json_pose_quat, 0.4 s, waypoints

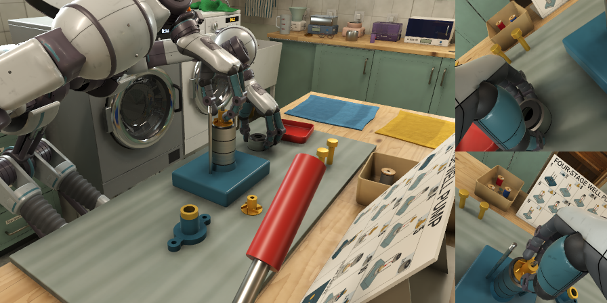R 696 -157 1096, 4 0 -100, 97 -23 4, 24, tips 21 36 153, 33 80 154, 9 80 155. L 725 57 940, -1 0 -100, -97 25 1, 50, tips 21 -21 153, 34 -92 154, 9 -92 154. Camera 988 -890 1374, -32 84 -44, 93 36 1
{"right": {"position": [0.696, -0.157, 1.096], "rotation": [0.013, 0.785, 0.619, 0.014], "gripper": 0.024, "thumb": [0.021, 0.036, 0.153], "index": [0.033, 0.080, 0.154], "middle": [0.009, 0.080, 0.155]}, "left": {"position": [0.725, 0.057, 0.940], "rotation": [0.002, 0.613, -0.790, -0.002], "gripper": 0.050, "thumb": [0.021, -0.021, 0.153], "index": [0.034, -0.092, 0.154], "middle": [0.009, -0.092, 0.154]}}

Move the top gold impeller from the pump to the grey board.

{"right": {"rotation": [0.012, 0.787, 0.616, 0.015], "gripper": 0.021, "thumb": [0.021, 0.038, 0.153], "index": [0.033, 0.077, 0.154], "middle": [0.009, 0.076, 0.155]}, "left": {"position": [0.726, 0.058, 0.940], "rotation": [0.000, 0.614, -0.789, -0.003], "gripper": 0.036, "thumb": [0.022, -0.035, 0.151], "index": [0.033, -0.085, 0.153], "middle": [0.009, -0.086, 0.153]}}
